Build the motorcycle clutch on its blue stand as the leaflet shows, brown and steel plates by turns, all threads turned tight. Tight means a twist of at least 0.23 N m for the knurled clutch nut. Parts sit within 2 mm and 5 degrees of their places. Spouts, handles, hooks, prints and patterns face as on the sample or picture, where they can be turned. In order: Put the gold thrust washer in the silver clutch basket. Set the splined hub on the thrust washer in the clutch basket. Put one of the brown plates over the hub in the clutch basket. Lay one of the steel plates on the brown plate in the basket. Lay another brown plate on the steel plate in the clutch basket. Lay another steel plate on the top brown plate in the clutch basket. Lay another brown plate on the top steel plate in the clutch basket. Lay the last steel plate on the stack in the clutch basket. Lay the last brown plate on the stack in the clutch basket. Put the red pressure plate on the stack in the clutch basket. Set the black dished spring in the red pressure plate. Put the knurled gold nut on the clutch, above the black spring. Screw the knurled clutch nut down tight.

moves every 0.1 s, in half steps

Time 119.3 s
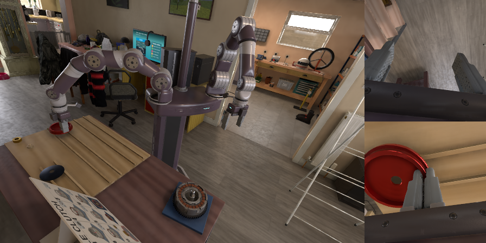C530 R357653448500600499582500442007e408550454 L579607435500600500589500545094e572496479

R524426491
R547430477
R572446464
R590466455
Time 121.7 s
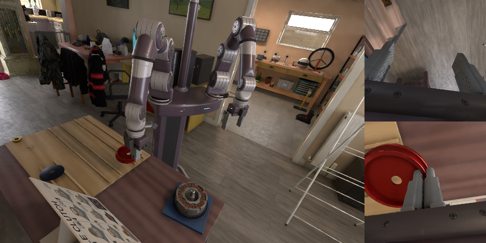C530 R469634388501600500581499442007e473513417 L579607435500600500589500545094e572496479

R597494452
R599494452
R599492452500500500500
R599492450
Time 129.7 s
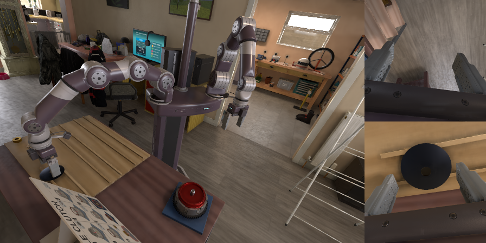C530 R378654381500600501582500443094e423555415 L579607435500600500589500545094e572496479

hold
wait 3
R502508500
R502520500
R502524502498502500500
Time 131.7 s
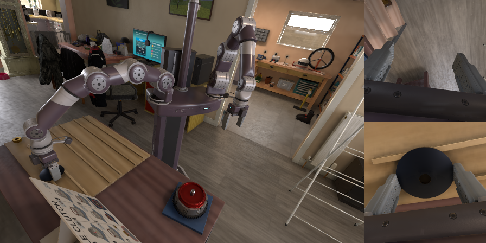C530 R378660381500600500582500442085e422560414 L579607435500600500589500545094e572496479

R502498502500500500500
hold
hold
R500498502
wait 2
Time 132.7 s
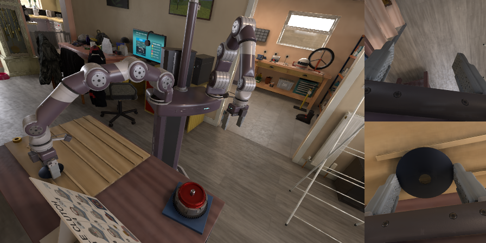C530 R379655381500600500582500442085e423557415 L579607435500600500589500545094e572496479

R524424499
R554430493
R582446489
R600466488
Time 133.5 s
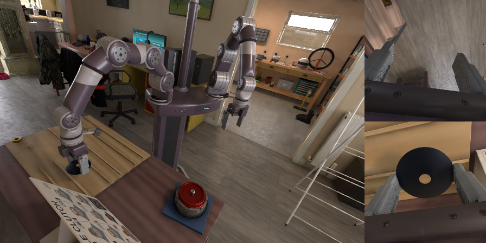C530 R415640375499600500582501442085e442531411 L579607435500600500589500545094e572496479

R611490488
R611490488
R611490486
R611490486
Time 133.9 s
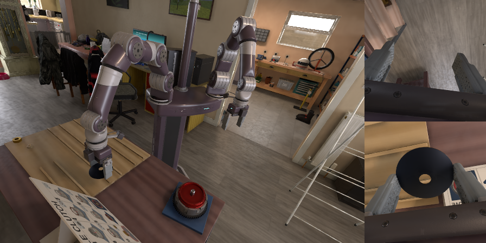C530 R438638372499600500582501442085e455525408 L579607435500600500589500545094e572496479

R611490486
R611490488
R611490488
R611490488
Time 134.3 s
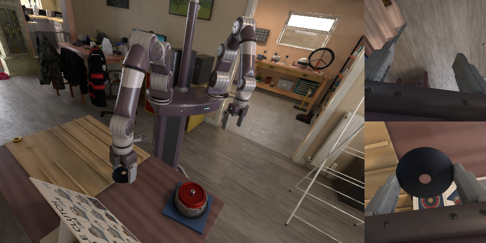C530 R462637368499600500582501442085e469522406 L579608435500600500589500545094e572496479

R611490488
R611490488
R611490486
R611492488
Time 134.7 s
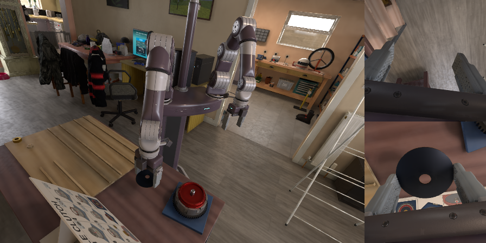C530 R486635364499600500582501442085e484521405 L579607435500600500589500545094e572496479

R611494488500500500500
R611496486
R611498486
R611498488
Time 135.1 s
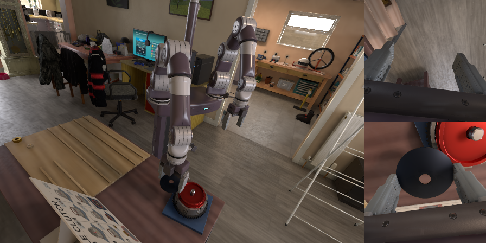C530 R509635361498600501581502442085e497524404 L579608435500600500589500545094e572496479

R607500488498500498500
R594502491
R576506492
R548510495
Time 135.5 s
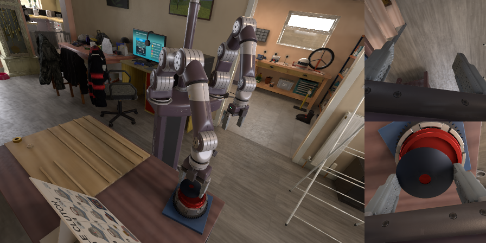C530 R527636358499600500582501442085e508529404 L580608435500600500589500545094e571496479

R522512499
R506508500
hold
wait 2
R500500502
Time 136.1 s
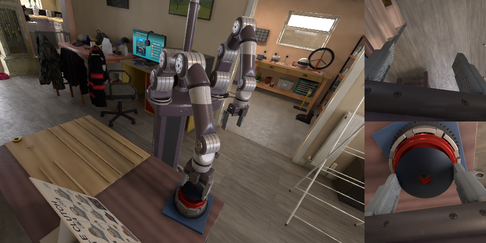C530 R529638358499600500582501442085e510531403 L579608435500600500589500545094e572496479

R498504502
R498506502502500498500
R498506502
R500508502500500500500
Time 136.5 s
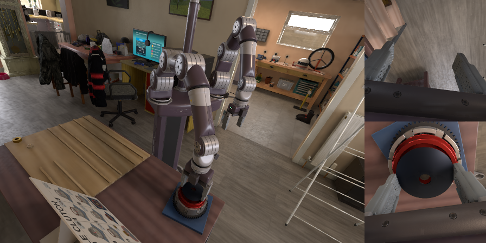C530 R529639358500600501582500442085e510532402 L580608435500600500589500545094e572496479

R500508504
R500506504
R500504502500500500510
hold
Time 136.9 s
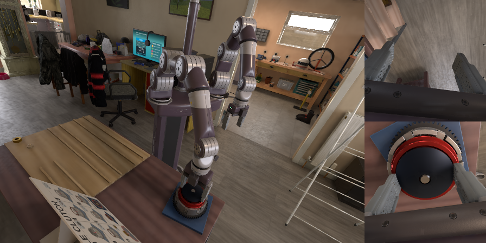C530 R529641358500600501581501442094e510534402 L580608435500600500589500545094e572496479

hold
hold
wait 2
R498482502500500500460
R494466502500500500460
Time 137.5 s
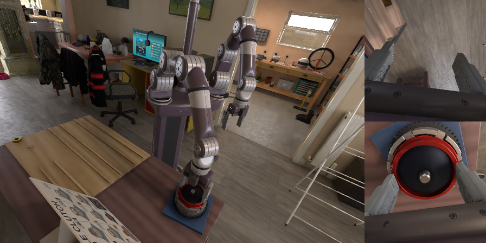C530 R529640358500600501581501442077e510533402 L580608435500600500589500545094e572496479

R476462503500500500471
R452472507
R424488510
R404500511
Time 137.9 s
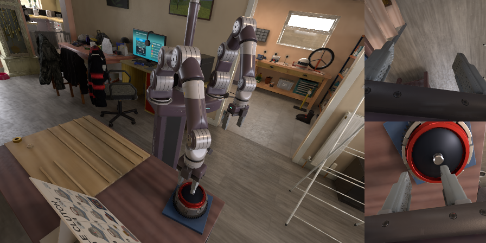C530 R519634359500600501582500442048e504527404 L580608435500600500589500545094e572496479

R395508512
R390510510
R391510512
R391510512
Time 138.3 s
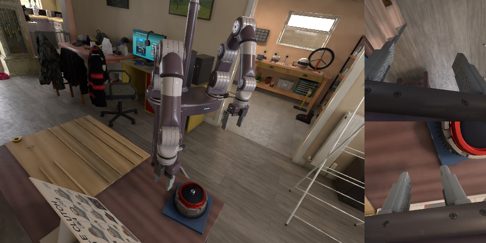C530 R496637361500600501581500442048e491524403 L579608435500600500589500545094e572496479

R391512512
R391512512
R391510512
R391510514
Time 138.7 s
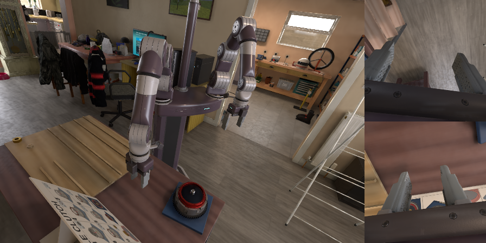C530 R472639364501600501581500442048e477525403 L579607435500600500589500545094e572496479

R391512514498500502500
R391512512
R391510512
R391510512
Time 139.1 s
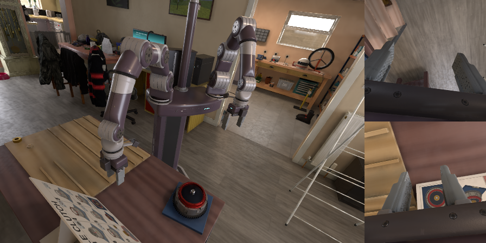C530 R449642367501600500581499442048e462528404 L579607435500600500589500545094e572496479

R391510512
R391510512
R391510512
R391510514
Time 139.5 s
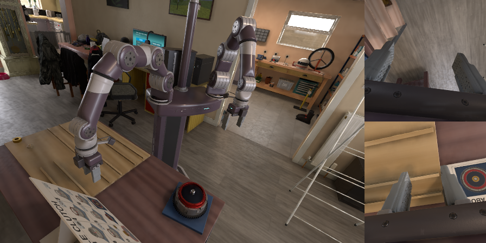C530 R425645369501600500581499442048e448533406 L579607435500600500589500545094e572496479

R391510514
R391510512
R391510512
R395510512
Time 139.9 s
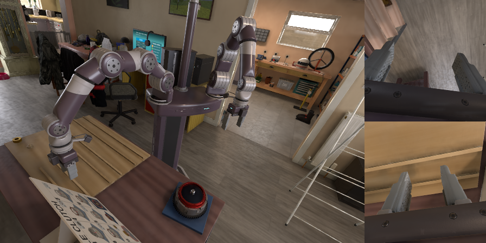C530 R402647372501600500582499442048e435542409 L579607435500600500589500545094e572496479

R404510511
R418508509
R442504507
R464502506
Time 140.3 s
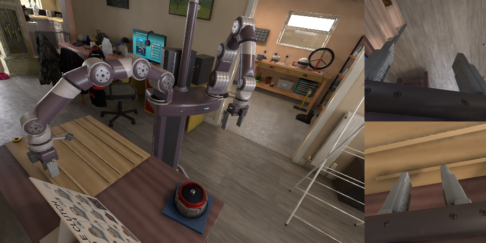C530 R384649374501600500581499442048e427552411 L579607435500600500589500545094e572496479

R484500503
hold
R500498500
hold
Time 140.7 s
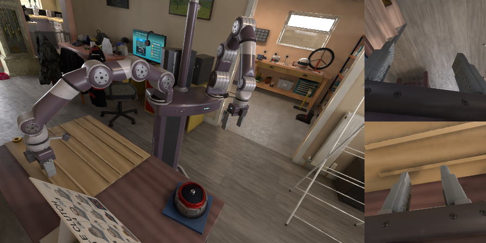C530 R382649374500600500582500442048e426553412 L579607435500600500589500545094e572496479

hold
B495498500
B487493500
B478488501
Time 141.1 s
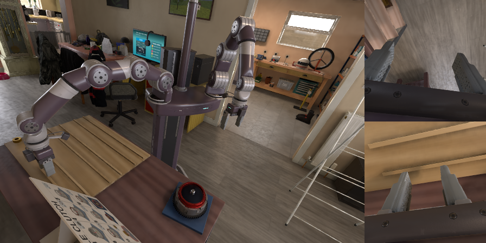C530 R379649376499600500582501442048e423553413 L577608437500600500589500546094e569496480

B469484501
B461481501
B454477501
B448474502
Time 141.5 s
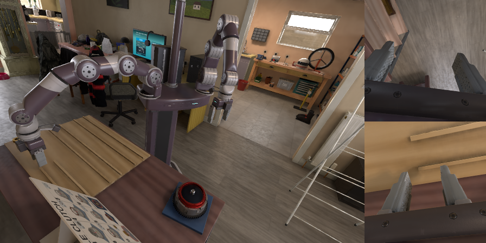C530 R363649388500600500582500442048e409553424 L560607450500600500589500546094e555496491

B444472502
B442471502
B440470501
B440470501
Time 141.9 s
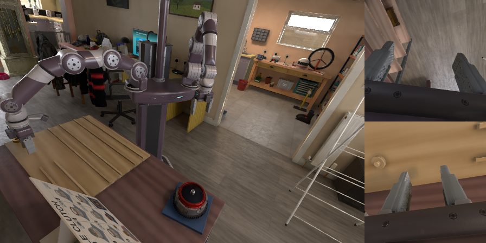C530 R340649404500600500582500443048e387553440 L537607467500600500589500546094e532496508

B442470502
B445472502
B449474501
B454477501
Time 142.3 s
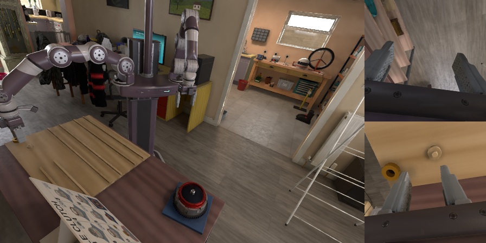C530 R319649419500600500582500443048e365553455 L516607483500600499588500547094e510496524

B461481501
B469485501
B478489501
B487493500
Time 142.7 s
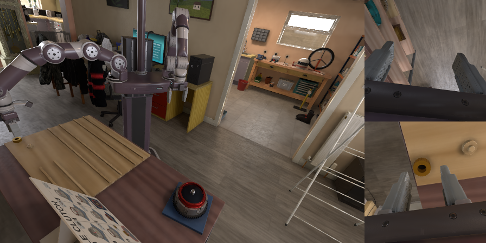C530 R308649427500600499582500443048e353553464 L505607491501600499588500547094e497496534

hold
hold
hold
R502498502
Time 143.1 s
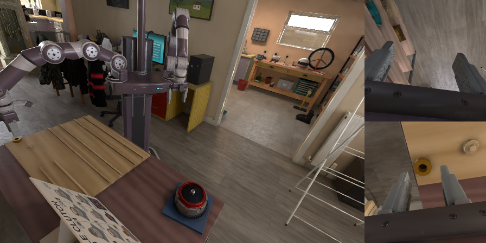C530 R309649426500600500582500443048e351553465 L505608490500600500588500547094e496496534

hold
hold
hold
hold
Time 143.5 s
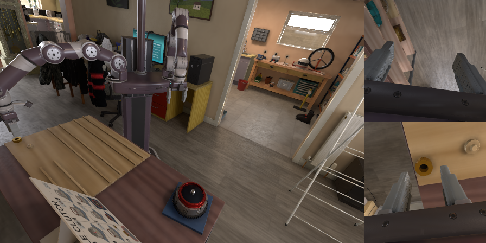C530 R308650426500600500582500443048e351553465 L504607491500600500588500547094e496496534

R500512502
R496528502500502500500
R494542502
R494546502500502500500
